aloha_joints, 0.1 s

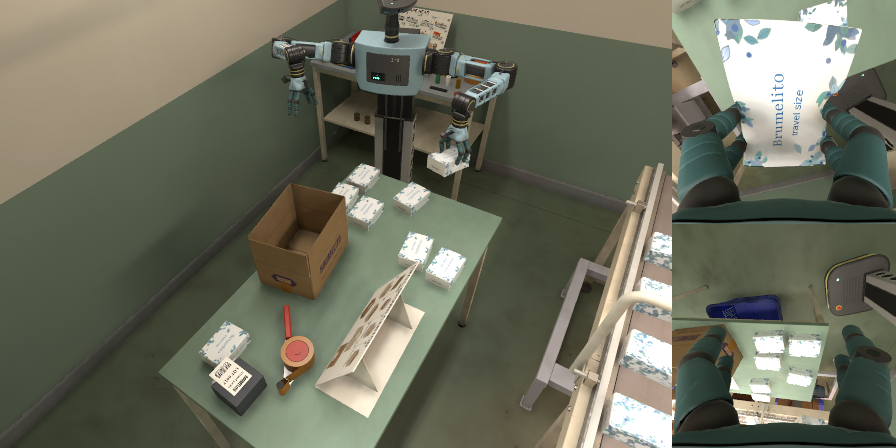R joints 119 79 -96 120 -76 95 58, 413 -300 352, 17 12 -98, -95 28 -13, 112, tips 19 -68 130, 19 68 130, -19 68 130, -19 -68 130. L joints 102 75 -98 105 -88 86 -97, 473 358 255, 12 -3 -99, -61 -79 -5, 67, tips 18 41 131, 19 -42 132, -19 -43 131, -19 44 131. Torso joints 803. Base. Camera 1935 420 1338, -65 -26 -72, -31 95 -6
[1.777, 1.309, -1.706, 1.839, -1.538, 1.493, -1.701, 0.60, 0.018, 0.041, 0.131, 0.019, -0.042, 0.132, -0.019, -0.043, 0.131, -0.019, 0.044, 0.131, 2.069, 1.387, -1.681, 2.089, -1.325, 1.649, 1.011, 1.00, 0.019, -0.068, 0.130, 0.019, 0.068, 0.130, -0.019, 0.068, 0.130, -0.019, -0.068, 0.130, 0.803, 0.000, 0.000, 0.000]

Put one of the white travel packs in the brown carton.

[1.830, 1.354, -1.646, 1.953, -1.482, 1.561, -1.862, 0.46, 0.018, 0.038, 0.131, 0.019, -0.037, 0.131, -0.019, -0.039, 0.131, -0.019, 0.039, 0.131, 2.069, 1.387, -1.680, 2.090, -1.325, 1.649, 1.012, 1.00, 0.019, -0.068, 0.130, 0.019, 0.068, 0.130, -0.019, 0.067, 0.130, -0.019, -0.068, 0.130, 0.803, 0.000, 0.000, 0.000]
